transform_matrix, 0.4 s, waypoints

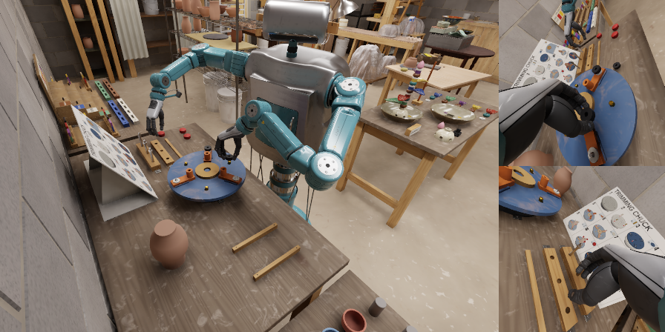R 400 -460 112, 0 0 -100, 92 39 0, 35, tips 15 22 124, 24 72 125, 6 71 126. L 362 -40 155, 8 6 -100, -43 90 2, 23, tips 14 -27 125, 25 -66 126, 7 -64 126. Base. Camera 910 509 706, -61 -50 -61, -65 76 3
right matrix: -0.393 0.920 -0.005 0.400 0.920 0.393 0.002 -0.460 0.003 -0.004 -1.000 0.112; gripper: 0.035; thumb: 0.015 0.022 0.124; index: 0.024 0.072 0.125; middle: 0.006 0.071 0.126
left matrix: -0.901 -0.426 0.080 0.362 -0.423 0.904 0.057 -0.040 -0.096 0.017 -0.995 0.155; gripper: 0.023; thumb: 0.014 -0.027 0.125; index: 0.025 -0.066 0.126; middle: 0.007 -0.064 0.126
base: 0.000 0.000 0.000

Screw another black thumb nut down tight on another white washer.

right matrix: -0.393 0.920 -0.005 0.400 0.920 0.393 0.001 -0.460 0.003 -0.004 -1.000 0.112; thumb: 0.015 0.021 0.124
left matrix: -0.680 -0.733 0.020 0.377 -0.732 0.680 0.040 -0.006 -0.043 0.012 -0.999 0.159; gripper: 0.007; thumb: 0.016 -0.038 0.122; index: 0.023 -0.059 0.124; middle: 0.007 -0.060 0.124
